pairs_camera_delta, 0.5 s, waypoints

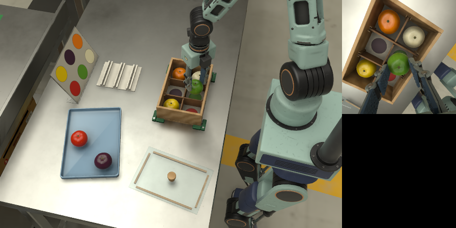R 87 -113 1360, 0 55 83, 85 -44 29, 47. Base. Camera 1174, 0 -55 -84

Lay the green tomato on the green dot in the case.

position x=+4 y=+16 z=+22 grip=-2 | base forward=+0 left=+0 turn_left=+0.0
